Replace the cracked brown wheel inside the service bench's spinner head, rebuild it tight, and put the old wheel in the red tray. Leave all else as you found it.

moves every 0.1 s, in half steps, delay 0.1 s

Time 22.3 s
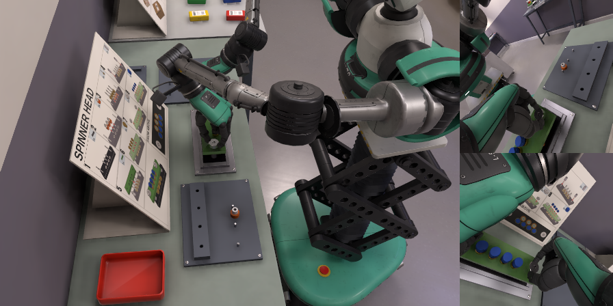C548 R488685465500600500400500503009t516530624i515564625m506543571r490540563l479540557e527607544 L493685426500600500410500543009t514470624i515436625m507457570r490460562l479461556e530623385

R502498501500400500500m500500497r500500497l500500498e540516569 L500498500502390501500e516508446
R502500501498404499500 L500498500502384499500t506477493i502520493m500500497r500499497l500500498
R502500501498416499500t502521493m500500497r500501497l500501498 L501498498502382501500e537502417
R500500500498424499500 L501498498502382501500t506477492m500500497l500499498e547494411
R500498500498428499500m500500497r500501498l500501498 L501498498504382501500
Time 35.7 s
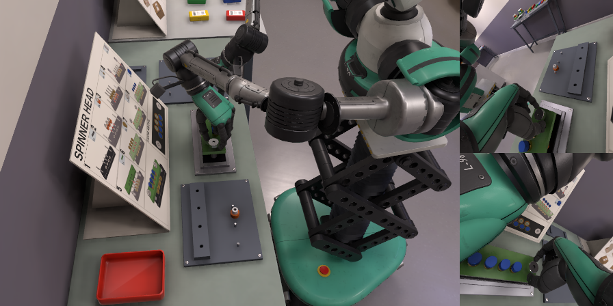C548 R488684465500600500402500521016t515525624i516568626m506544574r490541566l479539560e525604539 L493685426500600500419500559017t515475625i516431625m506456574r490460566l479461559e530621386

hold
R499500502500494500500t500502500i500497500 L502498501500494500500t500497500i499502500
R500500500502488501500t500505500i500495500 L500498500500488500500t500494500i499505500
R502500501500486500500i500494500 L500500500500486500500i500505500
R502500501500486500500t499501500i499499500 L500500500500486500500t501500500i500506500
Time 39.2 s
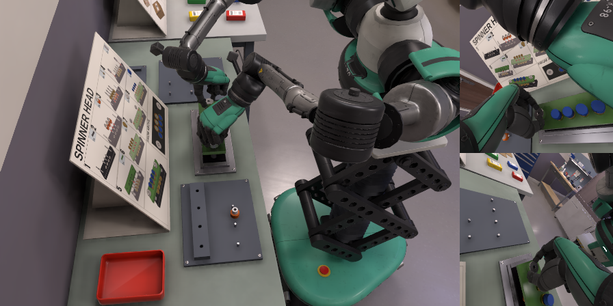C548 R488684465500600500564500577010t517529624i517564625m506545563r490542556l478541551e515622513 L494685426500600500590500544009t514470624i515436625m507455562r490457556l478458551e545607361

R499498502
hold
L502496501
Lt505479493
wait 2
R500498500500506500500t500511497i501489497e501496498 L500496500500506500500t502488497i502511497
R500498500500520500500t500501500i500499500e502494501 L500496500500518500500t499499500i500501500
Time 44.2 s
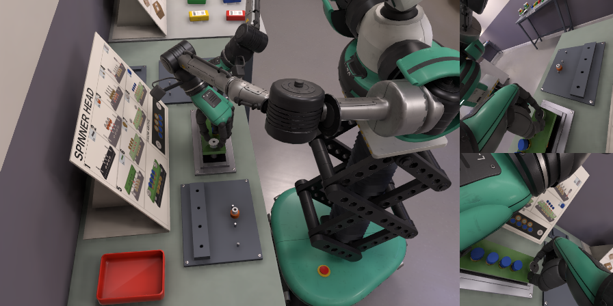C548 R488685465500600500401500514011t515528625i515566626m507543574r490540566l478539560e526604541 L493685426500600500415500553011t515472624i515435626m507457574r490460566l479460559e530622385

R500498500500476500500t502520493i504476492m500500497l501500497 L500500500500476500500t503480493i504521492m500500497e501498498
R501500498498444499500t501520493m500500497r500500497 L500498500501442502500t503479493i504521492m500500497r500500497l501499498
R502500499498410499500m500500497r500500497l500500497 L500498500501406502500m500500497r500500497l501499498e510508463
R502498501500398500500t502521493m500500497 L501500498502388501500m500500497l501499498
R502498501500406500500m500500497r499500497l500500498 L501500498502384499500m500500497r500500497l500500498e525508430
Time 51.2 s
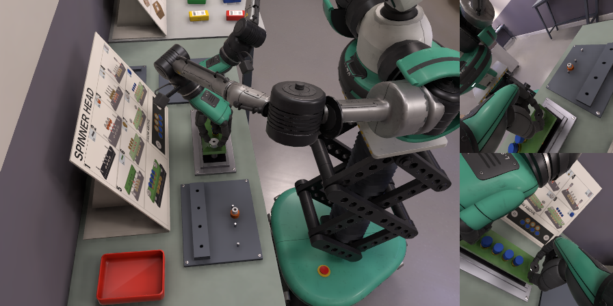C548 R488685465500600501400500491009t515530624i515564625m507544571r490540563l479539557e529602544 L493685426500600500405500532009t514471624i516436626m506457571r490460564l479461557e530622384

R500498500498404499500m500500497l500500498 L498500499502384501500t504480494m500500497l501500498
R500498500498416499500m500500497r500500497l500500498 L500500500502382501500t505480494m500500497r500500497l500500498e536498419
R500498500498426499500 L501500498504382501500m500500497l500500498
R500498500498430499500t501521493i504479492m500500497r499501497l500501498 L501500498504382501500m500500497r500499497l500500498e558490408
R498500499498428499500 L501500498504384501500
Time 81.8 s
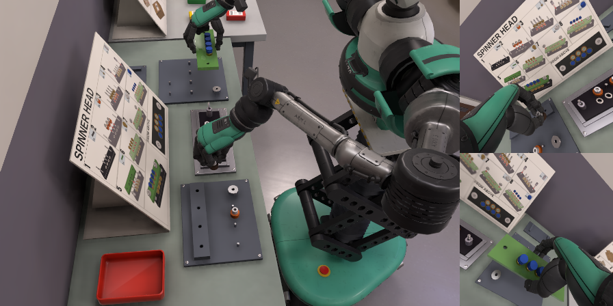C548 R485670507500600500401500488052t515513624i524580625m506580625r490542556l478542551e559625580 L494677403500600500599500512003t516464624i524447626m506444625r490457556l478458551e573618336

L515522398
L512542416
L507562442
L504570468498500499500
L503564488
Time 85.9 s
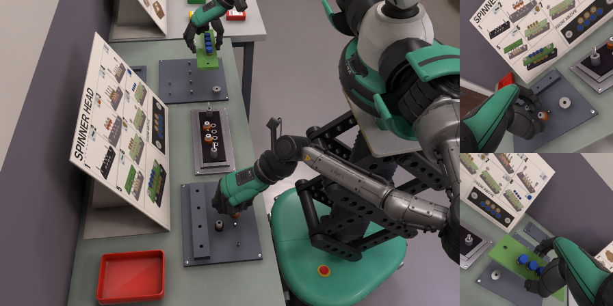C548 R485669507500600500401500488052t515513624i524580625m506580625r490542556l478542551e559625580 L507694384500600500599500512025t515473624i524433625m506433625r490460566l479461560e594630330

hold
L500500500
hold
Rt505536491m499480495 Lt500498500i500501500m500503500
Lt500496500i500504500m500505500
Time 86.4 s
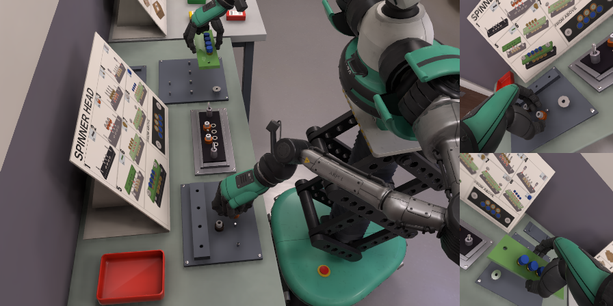C548 R485669507500600500401500488052t513514624i524580625m507581626r490542556l478542551e559625580 L507696384500600500599500512025t515473624i524433625m506433625r490460566l479461560e593630330

Lm500505500
Lt500496501i500504501m500505500
Lt500497500i500504500m500505500
Lt500496500i500505500m500505500
Lt500495500i500506500m500505500
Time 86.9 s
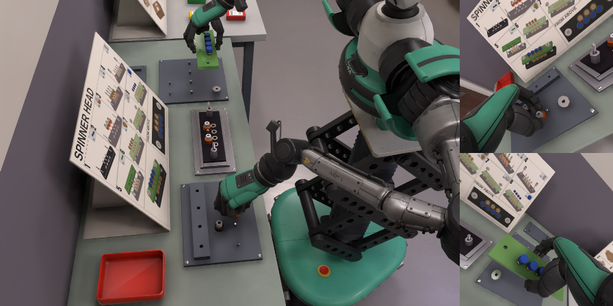C548 R485669507500600500401500488052t515513625i524580625m506580626r490542556l478542551e559625580 L507696384500600500599500512014t515468625i524438626m506441626r490460566l479461560e593630330

Li500505500m500505500
Lt500500499i500505500m500501500
Lt500501499i500506500
Lt500494498i499502499m500503498
Lt501487497i499502498m500506497r500500498l500499498
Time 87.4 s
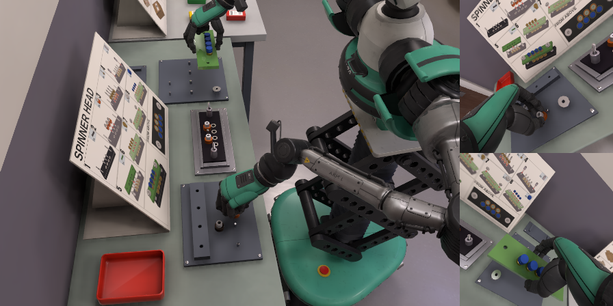C548 R485669507500600500401500488052t515513625i524580625m506580626r490542556l478542551e559625580 L507696384500600500599500512007t515467624i524445626m506444626r490460566l479461560e593630330

L502496499t501485496i499502498m500506497r500500497l501500497
L502482499t501488497i499504498l501500497
L500464500t500490497i498505498m500507497r500500497l501500497
L498442506r500500497
L496428515r500500497l500500498
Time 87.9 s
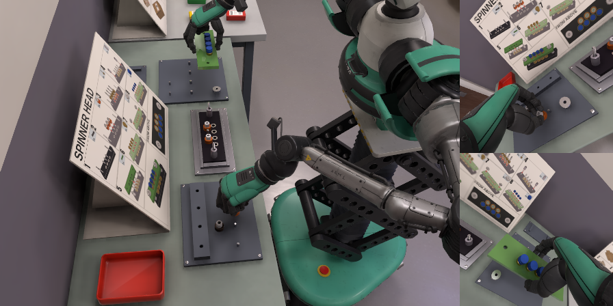C548 R485669507500600500401500488052t515513625i524580625m506580626r490542556l478542551e559625580 L507693384500600500599500512004t516464624i524444625m506445626r490460563l479461556e594630330

L490428539r500500497l500500498
L483440562e436456514
L475462585500500500500r500499497l500499498e410444526
L472482598e394442540
L470496606e387454553
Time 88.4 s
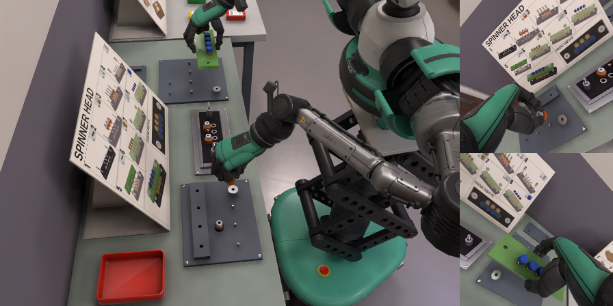C548 R485669507500600500401500488052t515513625i524580625m506580626r490542556l478542551e559625580 L503677396500600500599500512005t516464624i523444625m507445626r491460558l479460553e582621333

L469498608t500488496i499506498r499499499l500499499e392458562
L471498608502500501500t500487496i499507498m499508497e397468574
L472500606t500485495m499508496r499499499l500499499e406476580
L471498608r500498499e416482581
L472502604e424486590
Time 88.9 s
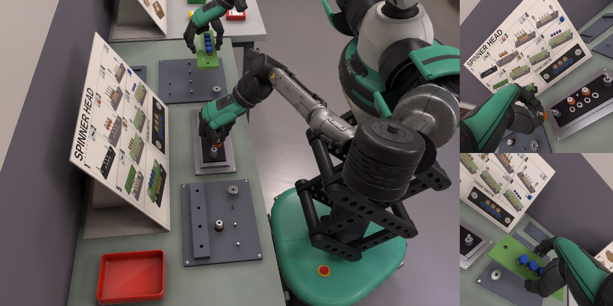C548 R485670507500600500401500488052t515513625i524580625m506580626r490542556l478542551e559625580 L495677424501600500599499512004t516464624i524445625m506445626r490459557l478459552e554611350

L476520591m500508496
L480536573
L489544541
L496540514
L501524498
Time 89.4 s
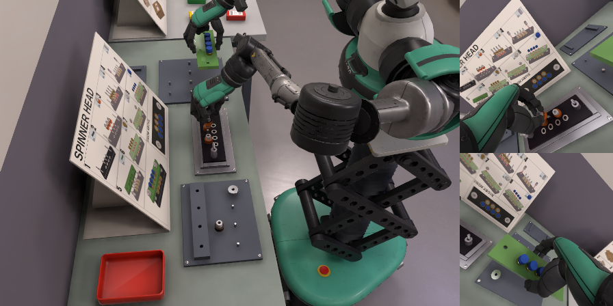C548 R485670507500600500401500488052t515513625i524580625m506580626r490542556l478542551e559625580 L489683445501600499599499512004t516464624i524445626m506445626r490457556l478458551e539612369

Lt499490497i499505498m499506497
L501500498
hold
hold
hold
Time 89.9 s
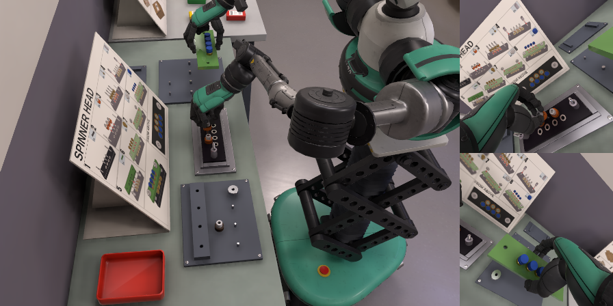C548 R485669507500600500401500488052t515513625i524580625m506580626r490542556l478542551e559625580 L489686445500600500599500512004t516464624i524445625m506445626r490457556l478458551e538613369

L502506499
L501514498
L500520500e497502505
L500522500
L502522501
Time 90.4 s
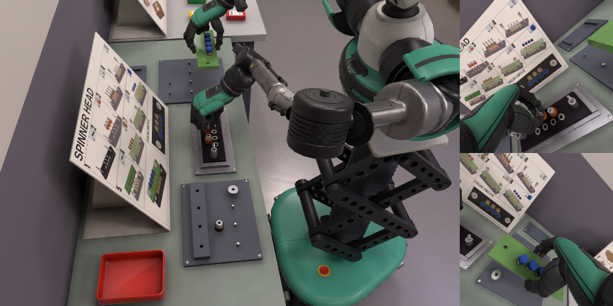C548 R485669507500600500401500488052t515513625i524580625m506580626r490542556l478542551e559625580 L489689445500600500599500512004t516464624i524445625m506445626r490457556l478458551e538614370

Rt504536490i498481496m500481495 L502522499
L500514500
L500506500
Lt499488496
Lt499487495i498505498m500507497
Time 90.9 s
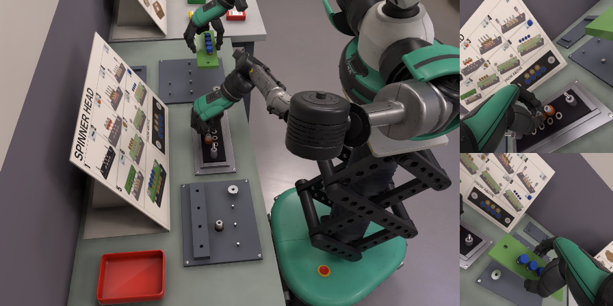C548 R485669507500600500401500488052t516513625i524580625m507580626r490542556l478542551e559625580 L489693445500600500599500512004t515464624i524446625m506445625r490457556l478458551e537616370

Lt499485495
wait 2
Lt500493498i499503499m500504499
L501500498t500501500i500501500m500501500
Li500499500m500499500
L502496501t500501500i500499500m500498500
L502484501t500501500i500498500m500497500
L502468499t500502500i500497500m500497500
L503448495502502501500t500508500i500490500m500489500r500501504l500501501
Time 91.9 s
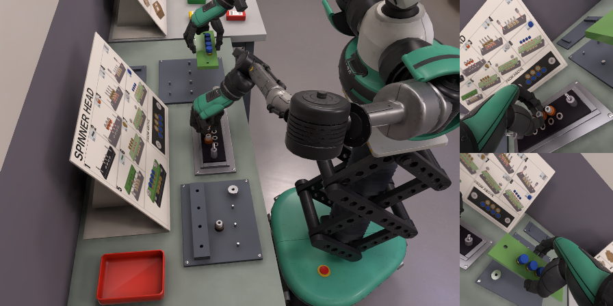C548 R485669507500600500401500488052t516513625i524580625m507580626r490542556l478542551e559625580 L489691445500600500599500512009t516467625i524443625m506442626r490457556l478458551e537616370

R503496497 L507438483500508500500t500512500i500486500m500486500l501502505e524468471
R503496482 L516450455499520502500t500509500i500489500m500489500r500502507l500501504
R504496462 L526472424500532500500l500501503
R506496429 L534490405498538499500m501499500r500500503l500500502
R509496403 L535496402498542499500r500500502e602520399
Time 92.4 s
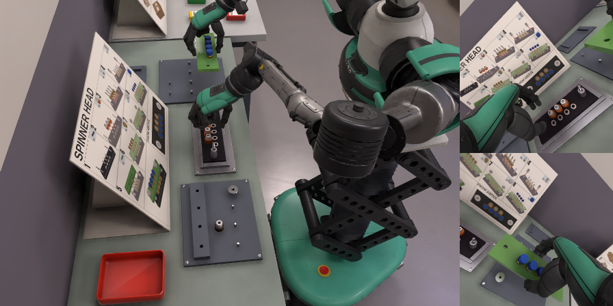C548 R485669503500600500401500488052t516513625i524580625m507580626r490542556l478542551e556624578 L492680437500600500600500499034t515477625i524429625m506429625r490459563l478460555e547611357

R511496389 L536500402498542499500r500500502l500500502e611526410
R511496389e416470428 L536500404501542498500e618530422
R511496389e420470419 L536500404499542498500l500500502
R512494387e426476412 L533504407498540499500r500501501
R512496387e433480403 L528528425498532499500l501500501
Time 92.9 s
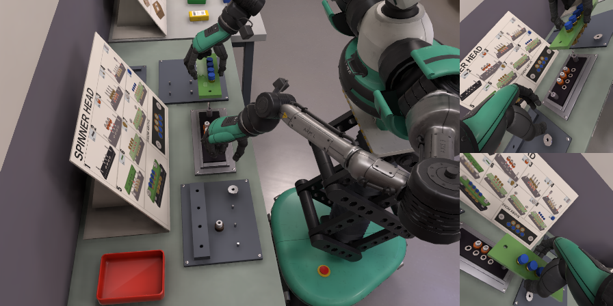C548 R487669473500600500401500488052t516513625i524580625m507580626r490542556l478542551e535617562 L502680409500600500591500458034t515478625i524429625m507429625r490459565l478460558e576619335

R511498389e442484400 L519546445500524500500
R509506397t502537490m499482495e452490400 L512552472499514498500
R507512411498500499500e464498416 L503538490
R506532448e479510449 L500520500
R505546483e489520478
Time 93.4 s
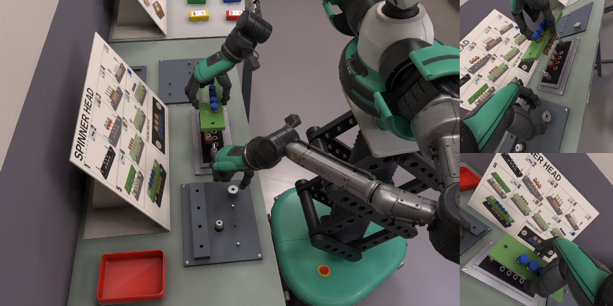C548 R490671448501600501401501488052t516513625i524580625m506580626r490542556l478542551e521614536 L506690399500600500584500445034t515478625i524429625m507429625r490460566l479460559e588626331

R501550502e495522497
R501536502
R501522502
hold
hold
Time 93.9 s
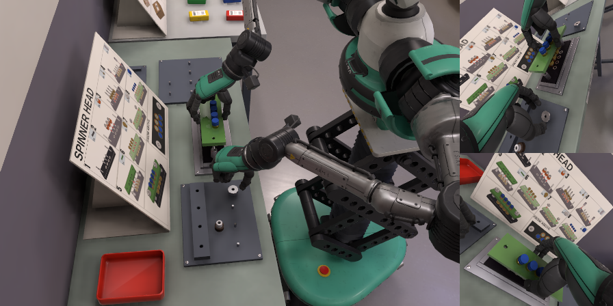C548 R490682446501600500401501488052t516513625i524580625m506580626r490542556l478542551e519619533 L506690400500600500584500445034t515478625i524429625m507429625r490460566l479460559e588626331

hold
hold
hold
R500500500504500501500
R500502500506498500500
R500502500t501537490r500501500
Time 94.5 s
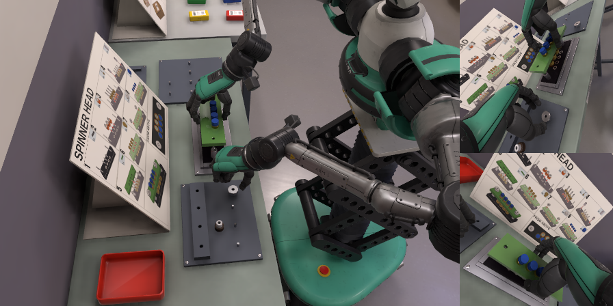C548 R490682446500600502401500488052t516513625i524580625m506580626r490542556l478542551e519619533 L506690400500600500584500445034t515478625i524429625m507429625r490460566l479460559e588626331

R499502502
hold
R500500500
hold
R502500499
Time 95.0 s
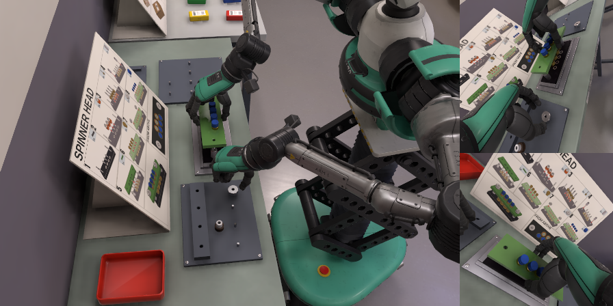C548 R490683446501600503401501488052t515513624i524580625m506580626r490543556l478542551e519619532 L506690400500600500584500445034t515478625i524429625m507429625r490460566l479460559e588626331

hold
R504500501
hold
R499500502
hold
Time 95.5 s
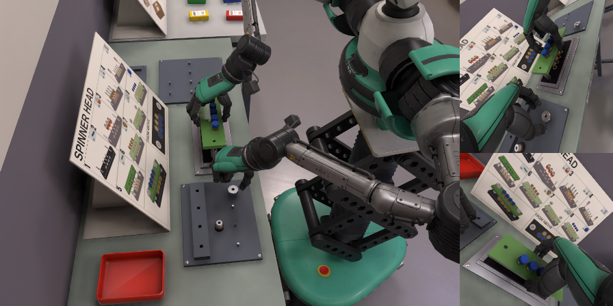C548 R490684446501600503401501488052t515513624i524580625m506580626r490543556l478542551e519619532 L506690400500600500584500445034t515478625i524429625m507429625r490460566l479460559e588626331

hold
hold
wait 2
R501500498500502500500
R501506498502502501500
R502512499502502501500
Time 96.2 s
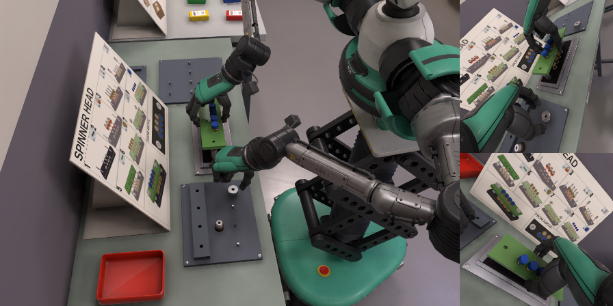C548 R490685446501600503401501488052t515513624i524580625m506580626r490543556l478542551e518620532 L506690400500600500584500445034t515478625i524429625m507429625r490460566l479460559e588626331

R502514501
R502514501
R500514500
R500508500
Rt504537491
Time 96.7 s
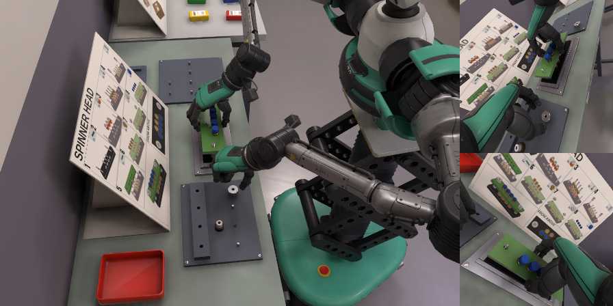C548 R490689446500600504401501489052t515513624i524580625m506580626r490543556l478542551e518622531 L506690400500600500584500445034t515478625i524429625m507429625r490460566l479460559e588626331

hold
R502498501
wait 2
R500500500t502528494i499486498m499486496
Rt501510499i500495500m500495499
R502498501t500499500i500501500m500501500
R502494501t500499500i500501500m500501500
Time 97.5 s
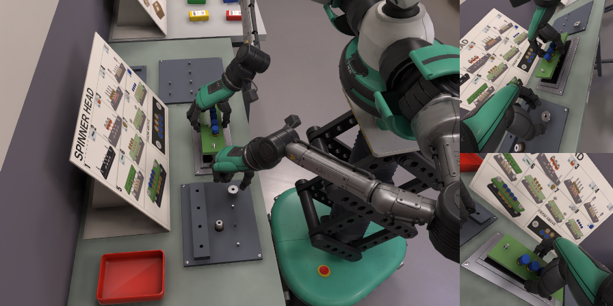C548 R490689446500600503401501489053t515512625i524580625m506580626r490543556l478542551e518622531 L506690400500600500584500445034t515478625i524429625m507429625r490460566l479460559e588626331

R500480500t500499500i500502500m500502500
R500464500t500498500i500502500m500502500e503480503
R500446506500498500500t500494500i500505500m500505500r500499501l500499501e508468515
R503438519500492500500t500495500m500504500r500500503l500498504
R504456553498478499500t500498500i500502500m500502500r500499504l500499503
